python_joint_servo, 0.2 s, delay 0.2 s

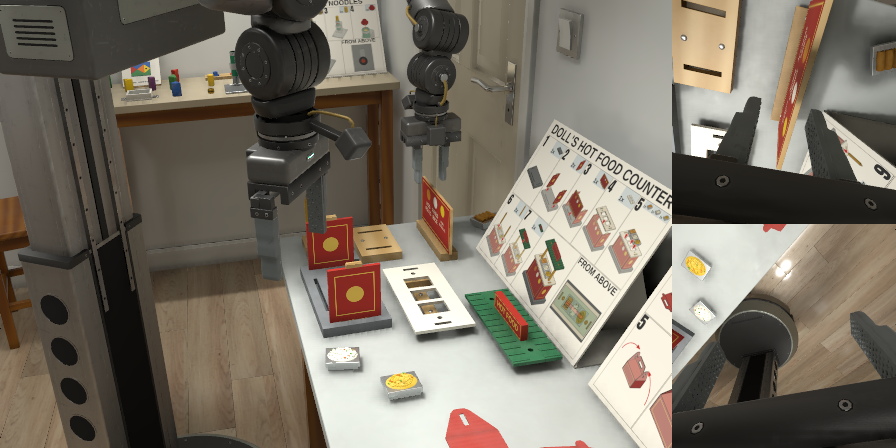R joints 97 43 -109 113 -75 -1 159, 475 -296 329, 0 0 -100, 0 -100 0, 110. L joints 74 51 -112 97 -58 -14 77, 445 388 155, 0 0 -100, 84 54 0, 40. Torso joints 944. Base. Camera 806 -953 691, -36 83 -42, 93 37 -4
right.servo_j([1.695, 0.744, -1.904, 1.965, -1.307, -0.009, 2.776])
right.gripper.move(0.110)
left.servo_j([1.297, 0.890, -1.947, 1.701, -1.004, -0.247, 1.345])
left.gripper.move(0.040)
torso.move(0.944)
base.move(0.000, 0.000, 0.000)

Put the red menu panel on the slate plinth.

right.servo_j([1.695, 0.743, -1.904, 1.963, -1.307, -0.009, 2.776])
left.servo_j([1.252, 0.867, -1.947, 1.595, -0.946, -0.214, 1.267])
